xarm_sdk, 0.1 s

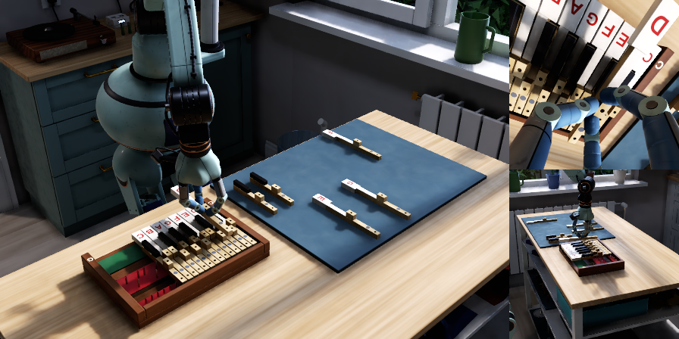R 461 -237 106, -6 8 -100, 1 100 7, 10, tips 0 -3 144, 17 6 146, -17 6 146. Base. Camera 1325 -843 837, -64 56 -52, 66 75 -1
arm.set_servo_cartesian([461.5, -236.7, 106.4, 175.7, -3.3, 179.6])
arm.set_gripper_position(59)
arm.move_thumb(0.0, -2.9, 143.7)
arm.move_index(16.7, 6.0, 145.8)
arm.move_middle(-16.9, 6.3, 145.9)
base.move(0.0, 0.0, 0.0)

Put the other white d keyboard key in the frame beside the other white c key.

arm.set_servo_cartesian([469.5, -289.3, 105.5, 175.4, -3.7, 179.2])
arm.set_gripper_position(0)
arm.move_thumb(0.0, -2.9, 143.6)
arm.move_index(8.6, 4.3, 142.7)
arm.move_middle(-8.2, 4.8, 142.9)
